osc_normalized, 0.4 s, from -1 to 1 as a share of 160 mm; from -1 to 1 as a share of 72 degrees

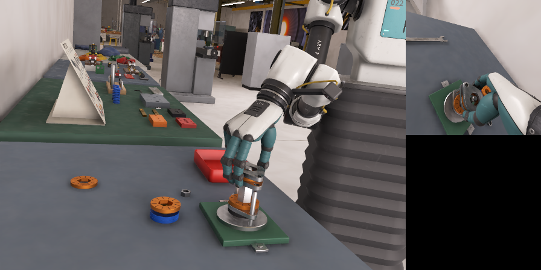R 509 -316 99, -1 0 -100, 82 -58 0, 51, tips 16 13 125, 24 80 125, 6 79 125, -10 42 56, -22 41 51. Base. Camera 1173 -292 333, -95 -17 -25, -20 97 11

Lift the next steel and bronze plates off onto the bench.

[0.043, -0.179, 0.209, 0.000, 0.000, 0.000, 0.24, 0.000, 0.000, 0.000, 0.000, 0.000, 0.000, 0.000, 0.000, 0.000, 0.000, 0.000, 0.000, 0.000, 0.000, 0.000, 0.000, 0.000, 0.000]
